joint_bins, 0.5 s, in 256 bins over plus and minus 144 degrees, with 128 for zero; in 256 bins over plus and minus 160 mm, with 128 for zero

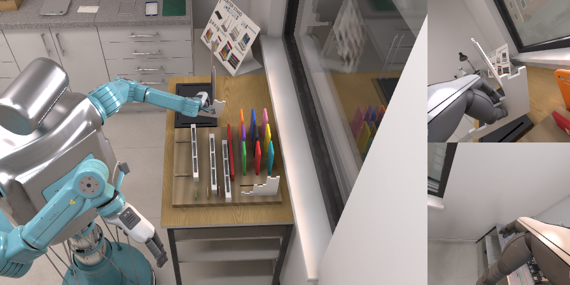R joints 105 14 -59 77 60 -106 53, 539 -73 580, 0 0 -100, 100 0 0, 96, tips 15 -12 123, 21 106 124, 4 106 125. L joints -45 38 43 105 0 -87 111, 90 723 169, 2 36 -93, 56 -78 -28, 1, tips 15 -37 124, 21 -53 125, 4 -53 126. Torso joints 433. Base. Camera 957 -338 1466, -41 52 -75, 79 61 0

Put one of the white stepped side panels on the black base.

128 128 128 128 128 128 128 255 128 128 128 128 128 128 128 128 128 128 124 123 119 123 138 132 0 128 128 128 128 128 128 128 128 128 129 128 128 128
